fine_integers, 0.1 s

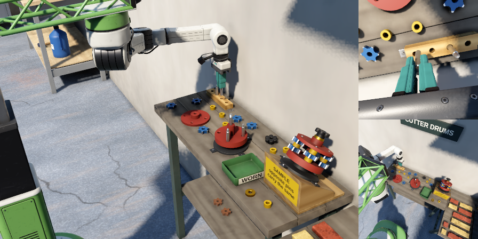R 848 173 117, 1 1 -100, 4 100 1, 11. Base. Camera -22 -1310 990, 34 78 -52, 90 -44 -7
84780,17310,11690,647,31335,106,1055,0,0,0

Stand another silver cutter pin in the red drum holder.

81927,12953,12076,1477,31358,-24,0,8,2,0
